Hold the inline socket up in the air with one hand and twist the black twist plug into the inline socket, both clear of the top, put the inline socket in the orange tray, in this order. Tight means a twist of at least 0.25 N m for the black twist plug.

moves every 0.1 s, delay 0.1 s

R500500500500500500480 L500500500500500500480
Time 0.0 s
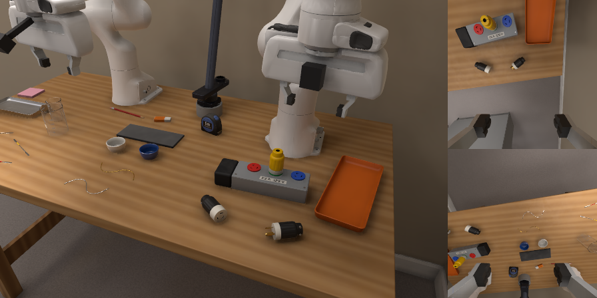C533 R420563417500600500414500551080e408496536 L545568384500600500586500449080e562487499

R506503499499498500500 L500503500500502500500
R515508498499494500500 L499507500499505501500
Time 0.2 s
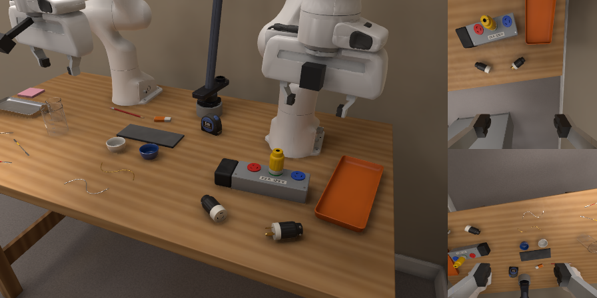C533 R420563417500600500414500551080e408496536 L545568384500600500586500449080e562487499

R527514497498489500500 L499512501498509502500
R535520495496485500500 L499517502498512503500
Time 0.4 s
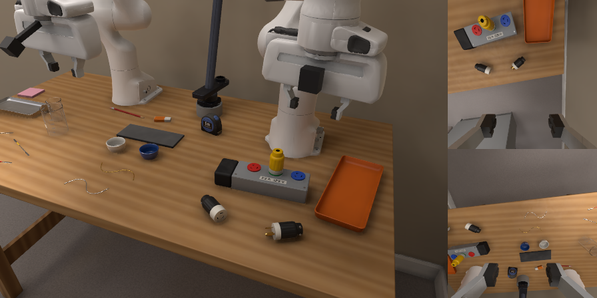C533 R424565417500600499411501546060e408496536 L545570384499600499583500444060e563487499

R541524494496482500500 L499520501498513504500
R543525494496482500500 L498522501498514504500
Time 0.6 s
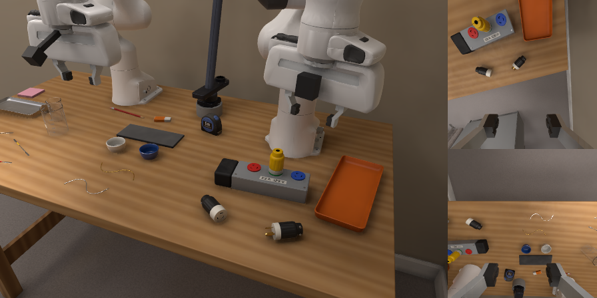C533 R433570415501600496406502534060e410497534 L544574384496600498577502436060e564487499

R543525494495483500500 L499522501498514503500
R543526494495483500500 L499523502497514503500
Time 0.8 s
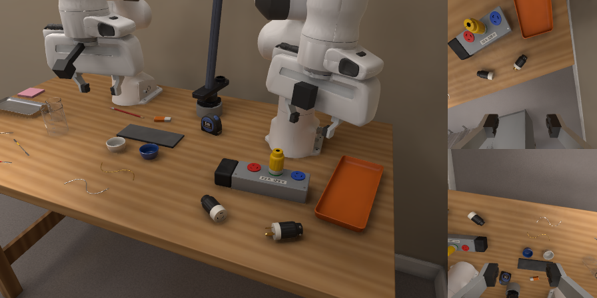C533 R442575414501600493402503521060e412498532 L544579385493600497569503428060e565486497

R542528495496482500500 L499524502497513504500
R542528494496482499500 L498524501498513504500
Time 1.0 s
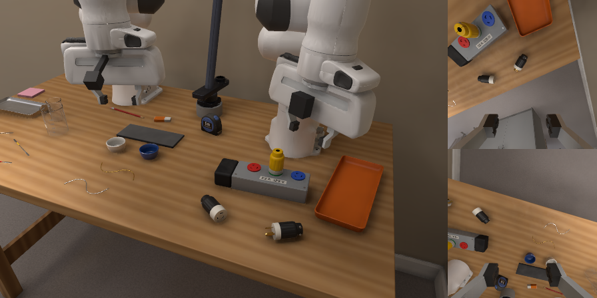C533 R452581413502600490400503507060e414500529 L544585385491599496561502420060e565486496

R543529494495483499500 L499525501498514503500
R542530494495483500500 L499527502498514503500
